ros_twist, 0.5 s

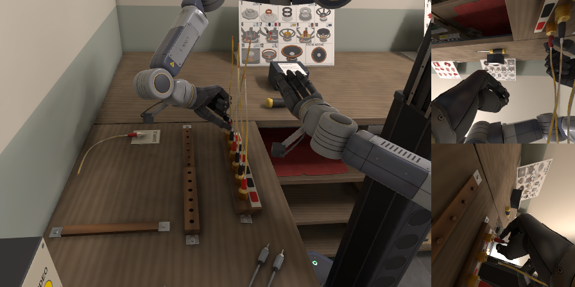R 310 -178 66, -74 26 -62, -33 -94 0, 5, tips 15 32 124, 16 61 126, 6 43 74, -10 40 66, -21 39 59. L 197 -150 196, 34 -82 46, 48 57 66, 0, tips 15 -41 123, 22 -51 126, 4 -50 125, -12 -51 122, -27 -53 109. Base. Camera 466 542 493, -14 -82 -56, -99 15 3

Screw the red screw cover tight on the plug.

right_twist: {linear: {x: 0.000, y: -0.002, z: -0.004}, angular: {x: 0.02, y: 0.00, z: -0.70}}
right_gripper: {position: 0.000}
right_thumb: {thumb_x: 0.001, thumb_y: 0.012, thumb_z: -0.004}
right_index: {index_x: 0.002, index_y: -0.016, index_z: -0.006}
right_middle: {middle_x: 0.001, middle_y: 0.000, middle_z: -0.004}
right_ring: {ring_x: 0.000, ring_y: 0.002, ring_z: -0.004}
right_little: {little_x: 0.000, little_y: 0.000, little_z: -0.004}
left_twist: {linear: {x: 0.000, y: 0.001, z: 0.000}, angular: {x: 0.00, y: 0.00, z: 0.00}}
left_gripper: {position: 0.000}
left_thumb: {thumb_x: 0.000, thumb_y: 0.000, thumb_z: 0.000}
left_index: {index_x: 0.000, index_y: 0.000, index_z: 0.000}
left_middle: {middle_x: 0.000, middle_y: 0.000, middle_z: 0.000}
left_ring: {ring_x: 0.000, ring_y: 0.000, ring_z: 0.000}
left_little: {little_x: 0.000, little_y: 0.000, little_z: 0.000}
cmd_vel: {linear: {x: 0.000, y: 0.000}, angular: {z: 0.000}}
